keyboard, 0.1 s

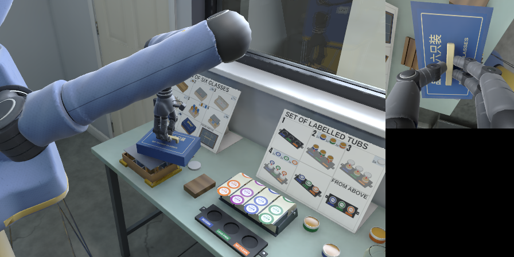R -109 754 1171, 2 100 0, -45 1 -89, 9, tips 0 -16 176, 15 15 178, -15 15 178. Base. Camera 931, -1 53 85, 100 1 0

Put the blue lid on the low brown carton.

> a18 w3 e4 x9
